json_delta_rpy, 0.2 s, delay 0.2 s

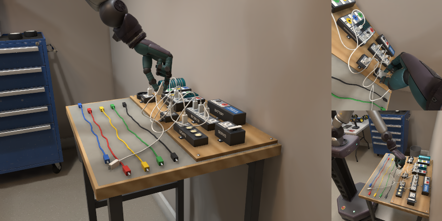R 582 -44 951, -4 -33 -94, 100 -3 -3, 1, tips 15 36 123, 16 59 125, 7 45 63, -10 43 56, -22 42 51. Base. Camera 265 -842 1190, 36 87 -34, 92 -39 -2

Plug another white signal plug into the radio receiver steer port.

{"arm": {"position": {"x": 40.1, "y": -10.5, "z": -7.4}, "rotation": {"roll": -6.9, "pitch": -0.2, "yaw": 0.8}, "grip": 0.00}}
